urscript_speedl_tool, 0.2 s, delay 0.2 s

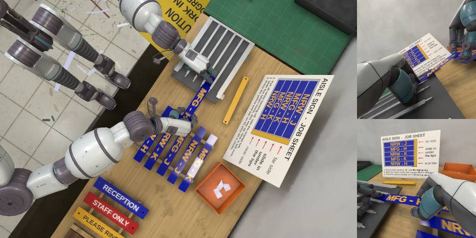R 37 972 96, 32 81 49, 84 -1 -54, 15, tips 21 33 153, 23 83 155, 9 55 93. L 124 984 245, 51 78 -36, -65 62 43, 0, tips 30 -55 100, 25 -70 157, 8 -54 93. Base. Camera 1041, 0 100 8, 100 0 0

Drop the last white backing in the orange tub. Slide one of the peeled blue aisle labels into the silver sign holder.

speedl(in_tool([0.000, 0.000, 0.000, 0.00, 0.00, 0.00]), a=5) # right
rq_move(223) # right
set_thumb([0.000, 0.000, 0.000]) # right
set_index([0.000, 0.000, 0.000]) # right
set_middle([0.000, 0.000, 0.000]) # right
speedl(in_tool([0.054, -0.068, -0.096, 0.00, 0.00, 0.00]), a=5) # left
rq_move(255) # left
set_thumb([0.000, 0.000, 0.000]) # left
set_index([0.002, 0.008, -0.005]) # left
set_middle([0.000, 0.000, 0.000]) # left
set_base([0.002, 0.001, 0.00])
